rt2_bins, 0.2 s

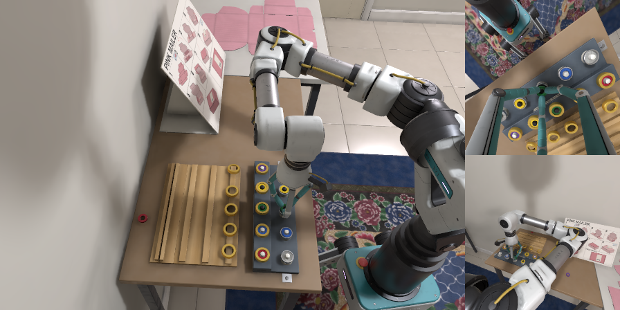R 428 -81 47, 0 0 -100, 97 26 0, 12, tips 0 -13 198, 9 7 198, -12 5 198. Camera 651 394 907, -10 -61 -79, -99 14 2

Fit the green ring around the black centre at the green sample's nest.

0 128 127 126 128 128 128 255 128 128 128 128 128 128 128 128 128
